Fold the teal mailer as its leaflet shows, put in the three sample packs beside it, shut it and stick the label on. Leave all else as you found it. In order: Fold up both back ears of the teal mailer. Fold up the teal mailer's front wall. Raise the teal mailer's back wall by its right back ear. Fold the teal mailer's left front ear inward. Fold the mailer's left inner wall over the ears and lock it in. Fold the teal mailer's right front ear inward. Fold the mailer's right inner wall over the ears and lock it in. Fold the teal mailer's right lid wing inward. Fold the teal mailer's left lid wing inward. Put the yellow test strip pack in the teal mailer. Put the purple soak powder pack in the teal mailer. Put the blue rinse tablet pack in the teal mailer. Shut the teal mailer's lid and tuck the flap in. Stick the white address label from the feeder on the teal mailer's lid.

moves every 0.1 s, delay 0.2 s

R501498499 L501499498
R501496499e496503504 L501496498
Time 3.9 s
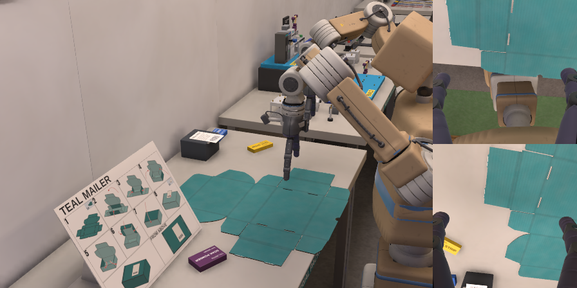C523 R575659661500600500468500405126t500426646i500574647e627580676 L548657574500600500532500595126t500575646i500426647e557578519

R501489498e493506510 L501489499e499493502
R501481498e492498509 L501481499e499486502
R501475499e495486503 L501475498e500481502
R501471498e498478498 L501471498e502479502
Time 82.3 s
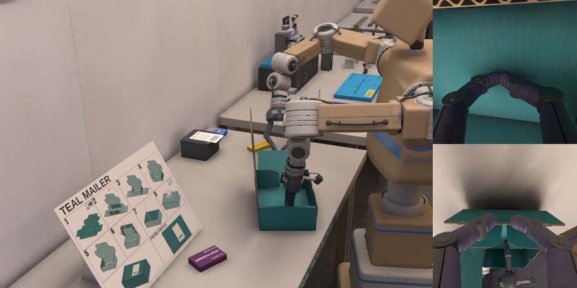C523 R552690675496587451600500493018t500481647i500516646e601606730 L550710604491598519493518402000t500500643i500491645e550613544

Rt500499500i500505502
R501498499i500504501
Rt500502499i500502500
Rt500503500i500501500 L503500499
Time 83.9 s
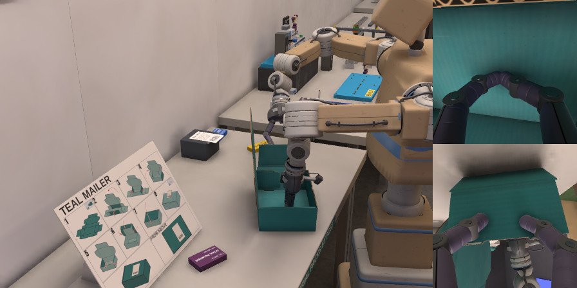C523 R551680655496575434597487480049t500467646i500533646e600609730 L550710604491598519494519402000t500500643i500491645e550613544

R502497497504512490500i500506500
R501497497503509493500i500502501
R501498498i500499501
Ri500497501
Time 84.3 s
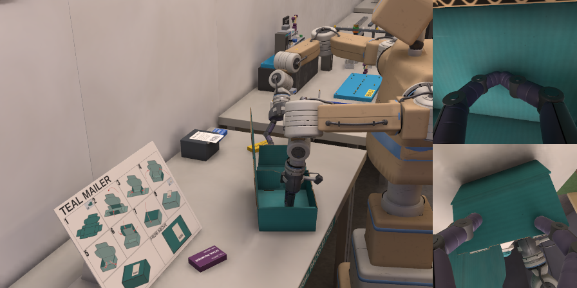C523 R552679654496578438590476464062t500465646i500544646e598608729 L550710604491598519494518402000t500500643i500491645e550613544

Ri500495501
Ri500494501
Ri500494500
R500500498501502499500i500495500
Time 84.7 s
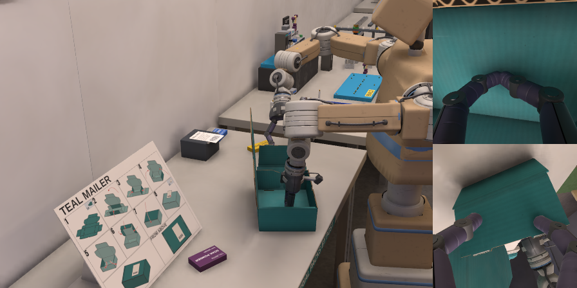C523 R552679654496579438589475462060t500465646i500542647e598608729 L550710604491598519494518402000t500500643i500491645e550613544

R500502496501507495500i500496500
R501503494501511491500i500497500
R501504493502514489500
R501504492502514490500e494500494
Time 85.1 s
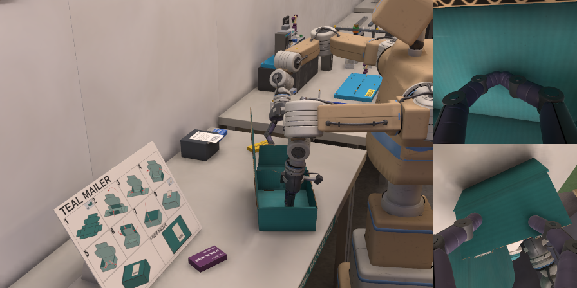C523 R552680653496579439587473458054t500465646i500536647e598608728 L550710604491598519494518402000t500500643i500491645e550613544

R500505492501514490500e492501495
R500507493501514490500e494503494
R500509493500514490500
R499510493500515490500i500501500
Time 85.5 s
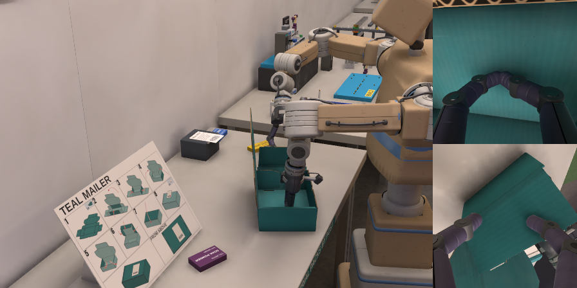C523 R552682650496581442569460439052t500465646i500533647e594609725 L550710604491598519494518402000t500500643i500491645e550613544

R499512493499515490500
R499512492499514491500
R499510490500514491500i500502500
R498508488502515490500
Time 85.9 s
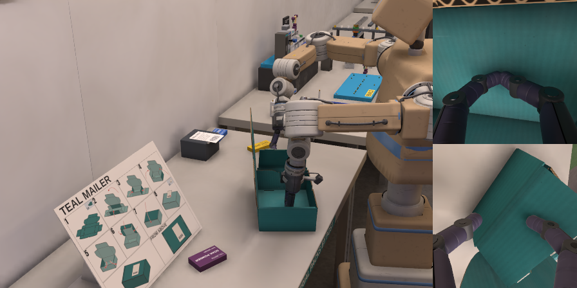C523 R551687648496582443550452428052t500465646i500533646e593612724 L550710604491598519494518402000t500500643i500491645e550613545

R497505485503515490500i500502500
R497503482504514491500
R497503481506514492500i500504501
R498504481508514492500i500506502
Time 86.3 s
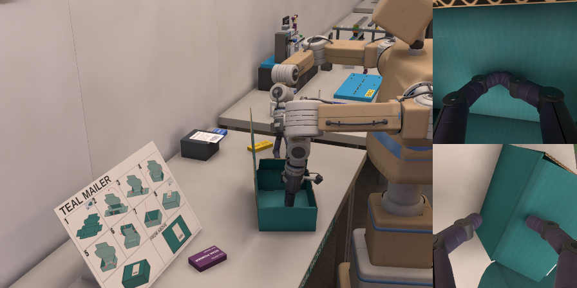C523 R551691644496583445526448419051t500465646i500532645e589615720 L550710604491598519494518402000t500500643i500491645e550613545

R499506483510513492500i500506502
R499508485511511493500i500505502
R500512490514508495500i500503501
R500512495514505497500
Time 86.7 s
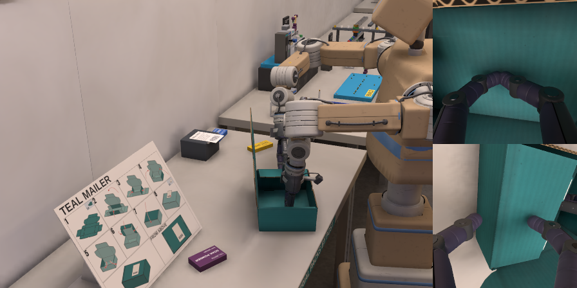C523 R550693636497590457501457410055t500465646i500536647e580615708 L550710604491598519494518402000t500500643i500491645e550613545

R500507497i500499500
R501502499503500500500
R501500500501500500500i500498500
Ri500497500
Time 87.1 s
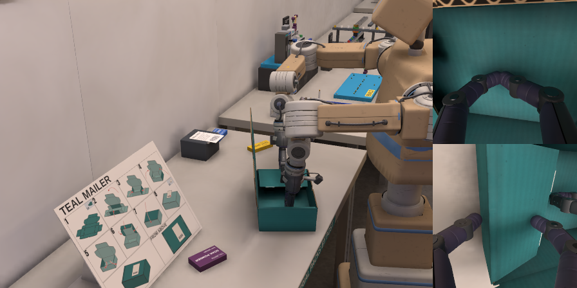C523 R549697635498595470494470405057t500465646i500538647e576614700 L550710604491598519494518402000t500500643i500491645e551613545

Rt500503500i500500499
R501504499505500500500t500505500
R501510499512500499500t500505500e488495472
R501513498515500499500t500505500e486495464
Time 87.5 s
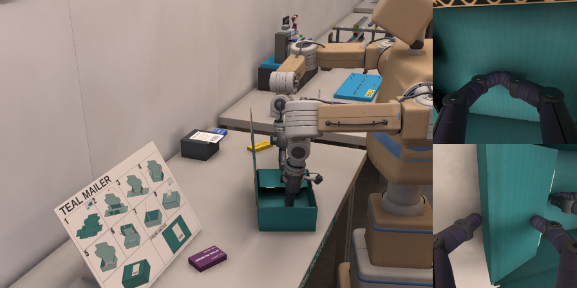C523 R550698635498596471493471404055t500466646i500538647e575614698 L550710604491598519494518402000t500500643i500491645e551613545

R500513499514500499500t500506500
R501513501512500499500t500506500
R501511502511500499500t500505498i500490499
R502509501508500499500i500489499
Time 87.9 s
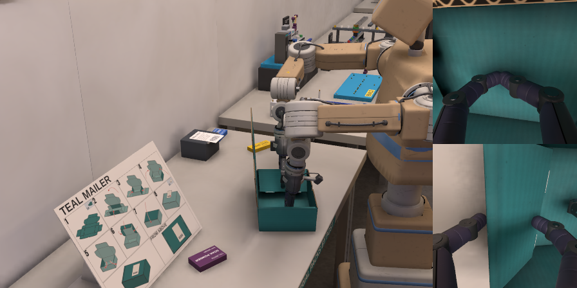C523 R549703635499599490493490401050t500473646i500539646e571613685 L550710604491598519494518402000t500500643i500491645e550613545

R501506501505500500500t500504498i500489499
R501503502502500500500t500505499i500494500
R501501503500500500500t500506499i500495500
R502500503t500506500i500494500
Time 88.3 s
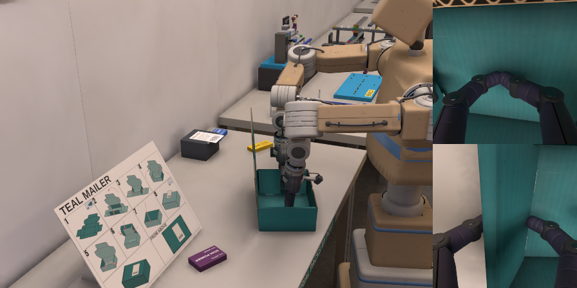C523 R550707636500600500493500400037t500477644i500531645e570614680 L550710604491598519494519402000t500500643i500491645e550613545

R501500503499500500500t500506499i500491499
R501499502498500500500t500506499i500489498
R501499502497500501500t500507498i500487497
R501498502496500501500t500508498i500487497
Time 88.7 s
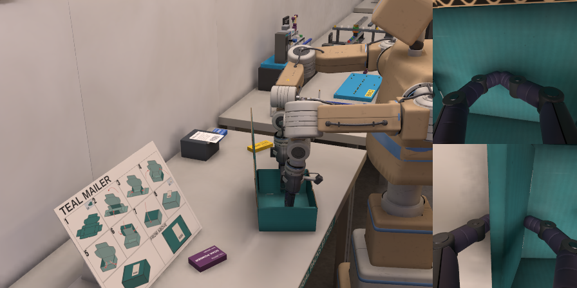C523 R550707637500600499493499400030t500482644i500529646e571614681 L550710604491598519494518402000t500500643i500491645e550613545

R501498502495500501500t500509498i500487497
R501497502494500500500i500485496
R501497501494500500500t500509497i500482495
R501497501494500501500t500511496i500481494
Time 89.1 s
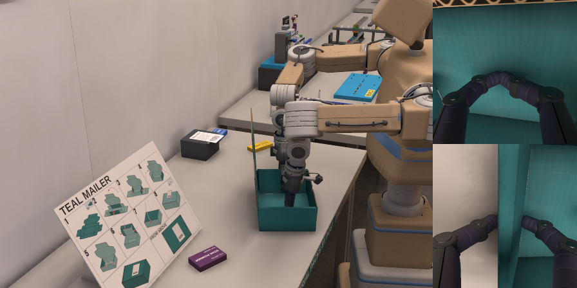C523 R550707638499600493493493400023t500486644i500526646e571615686 L550710604491598519494518402000t500500643i500491645e550613545

R501496501494500501500t500512495i500480493
R501496501494500501500t500513495i500479492
R501496500495500500500t500514494i500477491
R501496500496500500500i500476491
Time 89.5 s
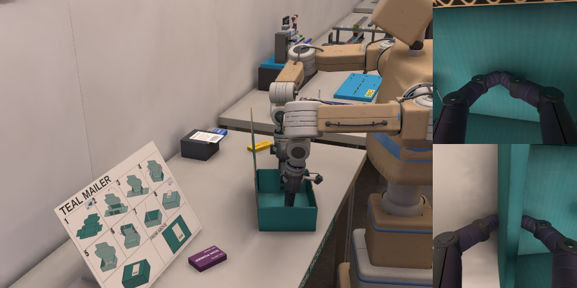C523 R550706638499599484493483402020t500487645i500524646e574616694 L550710604491598519494518402000t500500643i500491645e550613545

R501496500497500501500t500515493i500474490
R501496500498500501500t500517493i500474489
Rt500518492i500472488
hold
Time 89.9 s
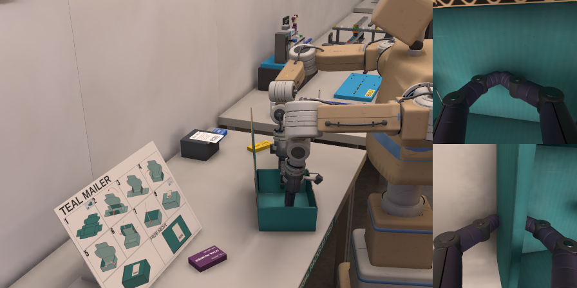C523 R550706639498598479493479403019t500487645i500523646e575617697 L550710604491598519494518402000t500500643i500491645e550613545

Rt500519491i500470487
Rt500521490i500469486
R501496499499500500500t500522489i500470485
R501496498497500500500t500523488i500470485
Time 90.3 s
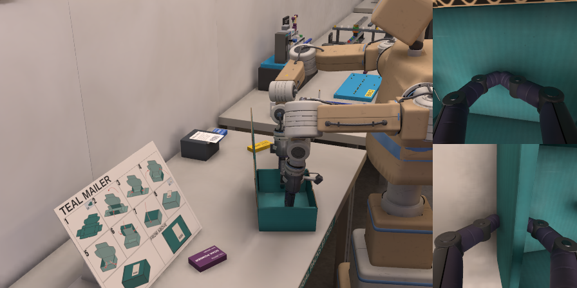C523 R550706639498598478493478403016t500488645i500520646e575617697 L550710604491598519494518402000t500500643i500491645e550613545

R500495497495500500500t500525487i500471484
R500494496495500501500t500526486i500477487
hold
hold
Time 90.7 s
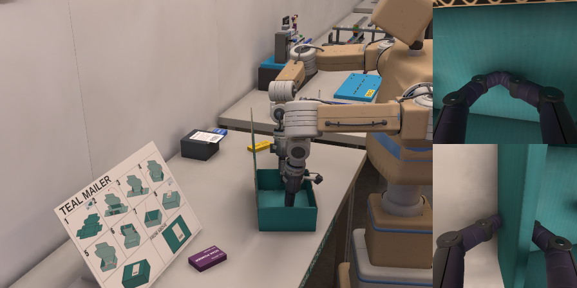C523 R550706639498597475493475403004t500490645i500511643e576617699 L550710604491598519494518402000t500500643i500491645e550613545

Ri500476487
hold
hold
R500498495506499499500
R500502495514499498500
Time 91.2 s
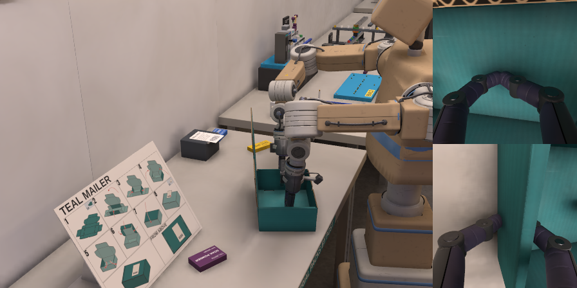C523 R550706639498596474493474404004t500490645i500511644e576618700 L550710604491598519494518402000t500500643i500491645e550613544

R500505495518500498500t500524487
R500507496517500499500t500518491i500482491
R501507497512500500500t500506498i500494498
Rt500499500i500501501
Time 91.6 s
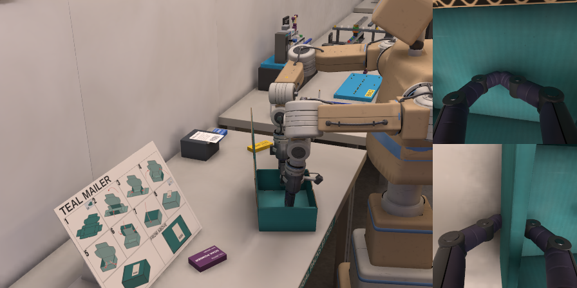C523 R550707639500600496494496400003t500491645i500511643e571615685 L550710604491598519494518402000t500500643i500491645e550613545

Rt500497500i500504501
R501504499t500496500i500506501
Rt500491500i500509502
Rt500490500i500506502
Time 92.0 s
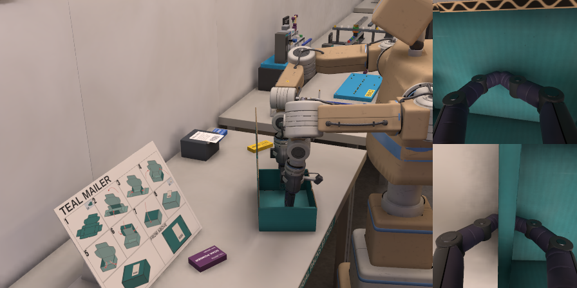C523 R550709639500600500493500400009t500488646i500513644e571615681 L550710604491598519494518402000t500500643i500491645e550613545

Rt500494500i500503502
R501496500t500499500
R501478500e498479499
R501459499e499462501
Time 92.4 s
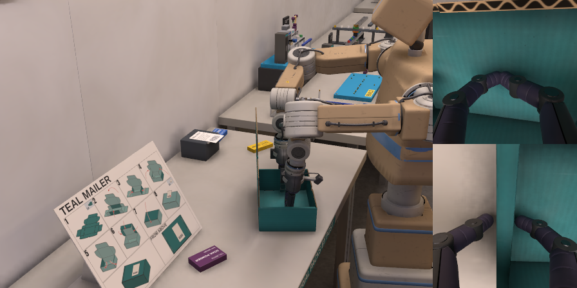C523 R550709639499600500493500400025t500478646i500520646e571616681 L550710604491598519494518402000t500500643i500491645e550613545

R500450498e502452498
R501453498500497499500t500504500i500496500e504457496
R501470498500478499500e504470496
R501489499500459499500t500504500i500496500e503482496
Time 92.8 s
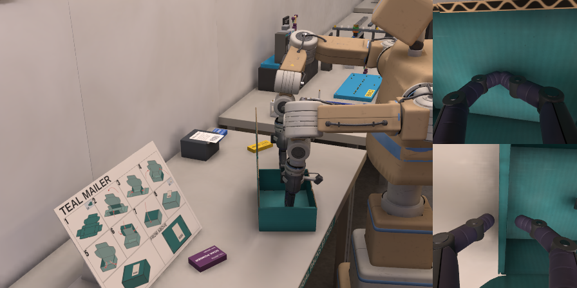C523 R550692638499600500494500400023t500480646i500519646e571602682 L550710604491598519494518402000t500500643i500491645e550613545

R501498500500450500500t500504500i500496500
R500499500500447500500t500504500i500496500
R500499499500446500500t500504500i500496500
R501499499500447500500t500504500i500496500
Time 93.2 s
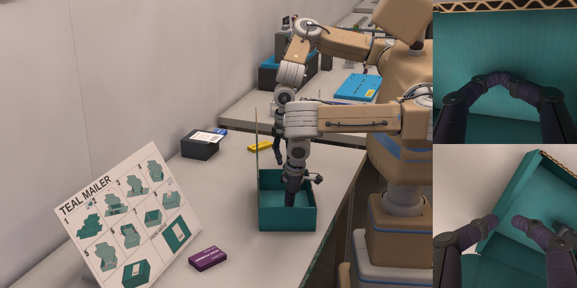C523 R550687638500600500551500414013t500485646i500515646e572592680 L550710604491598519494518402000t500500643i500491645e550613545

R501499500500446500500t500504500i500496500
R501500500500450500500t500504500i500495500e502490492
R501505500500469500500t500504500i500495500
R501509500500488500500t500504500i500495500
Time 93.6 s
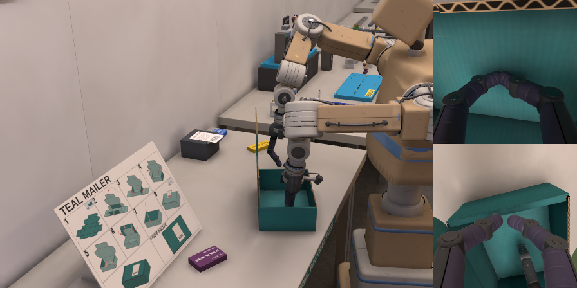C523 R550688638500600500597500474003t500490646i500510646e573589678 L550710604491598519494518402000t500500643i500491645e550613545

R501511500t500500501i500499499
R501510500t500506497i500490495
R501513500t500515492i500477487
R502515501t500522487i500466478
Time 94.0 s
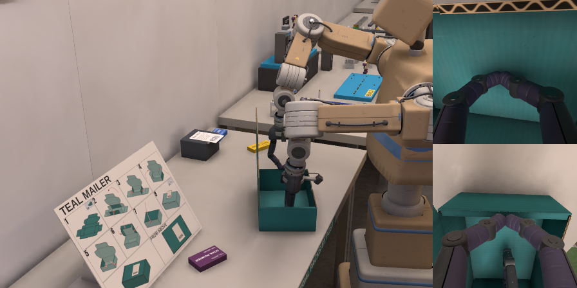C523 R550690638500600500600500494000t500494645i500507646e573588677 L550710604491598519494518402000t500500643i500491645e550613545

R500499500500500500500i500466479 L500499500500500500500
hold
hold
hold
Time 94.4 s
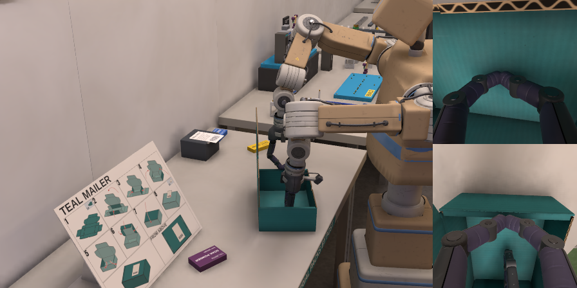C523 R549690638499600500600501494000t500495644i500505645e573589676 L550710604491598519494519402000t500501643i500491646e550613544

hold
R504494500 L502505500
R505489501500505499500t500501502i500493498 L502509500
R503491501500523499500t500504498i500490495 L502509499
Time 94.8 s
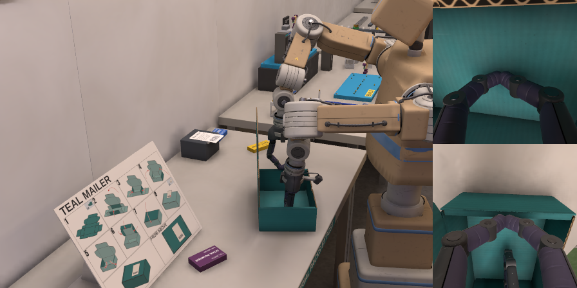C523 R549690638500600500600500494000t500495644i500505645e573588676 L550710604491598519494519402000t500501643i500491646e550613544

R500496501500542500500t500515492i500476487
R500499502500551500500t500524485i500465476
R500499502500553500500e498509505
R501499501500554500500
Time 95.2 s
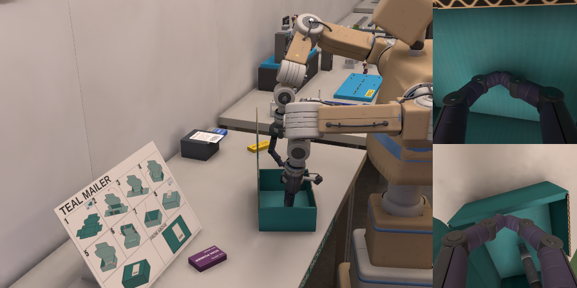C523 R550687638500600500589500454000t500494645i500505646e573589679 L550710604491598520494519402000t500500643i500491645e550614544

R501499500500554500500i500467477
R502500499500554500500t500517490i500474484
R501499500499550500500t500511494i500483490
R498497508492532499500t500504497i500492496e505506526
